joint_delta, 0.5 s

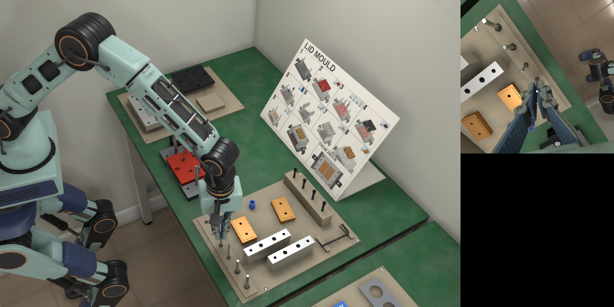R joints 31 42 -11 89 9 50 -125, 464 -344 70, 0 0 -100, -99 17 0, 3. Torso joints 334. Base. Camera 267 -964 1059, 23 64 -73, 95 -32 1

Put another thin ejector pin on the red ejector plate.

R498445496474484580512497
